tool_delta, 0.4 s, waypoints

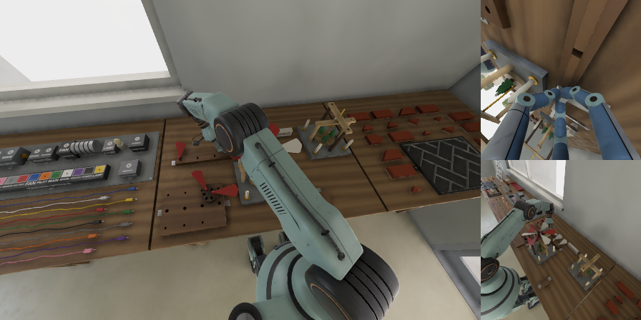R -62 622 427, 53 79 -31, 14 28 95, 5, tips 0 -9 146, 9 4 147, -10 5 147. Base. Camera 671, 0 86 51, 100 0 0

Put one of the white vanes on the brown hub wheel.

R498499498500500500495t500508496i487495494m513495493 B500500500
